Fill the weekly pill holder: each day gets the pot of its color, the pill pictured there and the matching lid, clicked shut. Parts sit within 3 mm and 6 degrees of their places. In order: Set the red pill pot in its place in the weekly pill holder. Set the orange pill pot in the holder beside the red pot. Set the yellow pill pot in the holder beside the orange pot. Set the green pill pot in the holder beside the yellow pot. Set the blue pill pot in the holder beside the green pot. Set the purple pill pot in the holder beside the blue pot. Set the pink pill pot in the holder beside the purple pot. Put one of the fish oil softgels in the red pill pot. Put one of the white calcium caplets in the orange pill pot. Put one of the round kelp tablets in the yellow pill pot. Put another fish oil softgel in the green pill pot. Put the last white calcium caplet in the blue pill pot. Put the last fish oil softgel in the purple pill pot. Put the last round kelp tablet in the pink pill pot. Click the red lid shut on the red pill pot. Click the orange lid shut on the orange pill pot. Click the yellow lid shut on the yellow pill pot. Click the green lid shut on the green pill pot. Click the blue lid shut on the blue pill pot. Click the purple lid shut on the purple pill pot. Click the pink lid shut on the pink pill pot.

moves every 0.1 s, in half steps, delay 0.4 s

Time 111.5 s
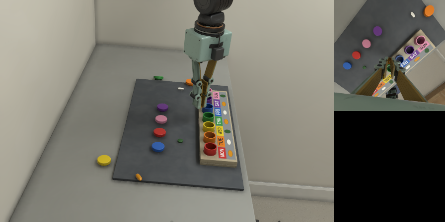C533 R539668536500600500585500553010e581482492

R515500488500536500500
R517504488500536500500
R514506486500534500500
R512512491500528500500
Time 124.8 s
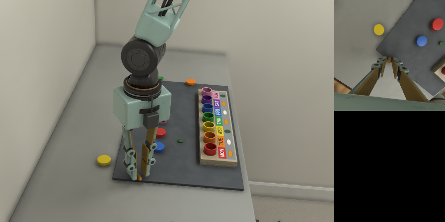C533 R493679461500600500587500549025e545489448

hold
R500500500500502500484
hold
R500500500500500500500
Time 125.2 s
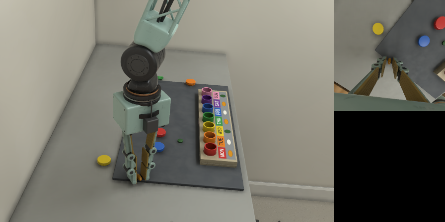C533 R493682461500600500587500549025e543491449

hold
hold
R500500500500500500497
R501492502500502500500
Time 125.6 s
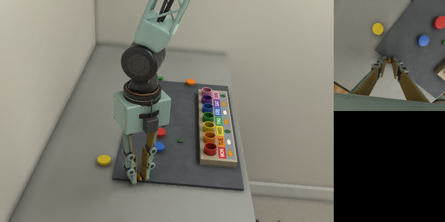C533 R493682461500600500588500548024e543491448

R501474504500506500500
R511460519500510500500
R525458546500512500500
R539464573499512498500
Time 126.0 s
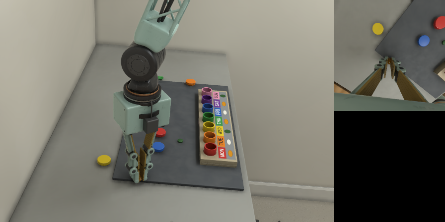C533 R493682461500600500588500548011e543491449

R548470585499514498500
R551478588500514500500
R551482590502512499500
R550486592501512497500
